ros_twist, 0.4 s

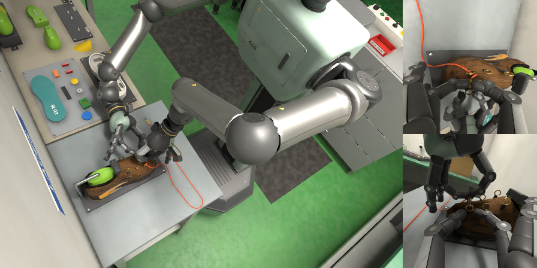R 525 -38 894, 3 100 -8, 92 0 39, 13, tips 0 -16 145, 23 100 132, 0 14 147, -23 100 132. L 519 14 904, 50 5 -86, 86 -3 50, 0, tips 0 11 129, 23 -85 142, 0 -7 131, -23 -84 142. Base. Camera 713 324 1779, -41 -30 -86, -82 54 20

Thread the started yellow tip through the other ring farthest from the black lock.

right_twist: {linear: {x: 0.000, y: 0.001, z: 0.000}, angular: {x: 0.00, y: 0.00, z: 0.00}}
right_gripper: {position: 0.013}
right_thumb: {thumb_x: 0.000, thumb_y: 0.000, thumb_z: 0.000}
right_index: {index_x: 0.000, index_y: 0.000, index_z: 0.000}
right_middle: {middle_x: 0.000, middle_y: 0.000, middle_z: 0.000}
right_ring: {ring_x: 0.000, ring_y: 0.000, ring_z: 0.000}
left_twist: {linear: {x: 0.004, y: -0.035, z: -0.010}, angular: {x: -0.07, y: 0.00, z: -0.06}}
left_gripper: {position: 0.000}
left_thumb: {thumb_x: 0.000, thumb_y: 0.000, thumb_z: 0.000}
left_index: {index_x: 0.000, index_y: 0.000, index_z: 0.000}
left_middle: {middle_x: 0.000, middle_y: 0.000, middle_z: 0.000}
left_ring: {ring_x: 0.000, ring_y: 0.000, ring_z: 0.000}
cmd_vel: {linear: {x: 0.000, y: 0.000}, angular: {z: 0.000}}
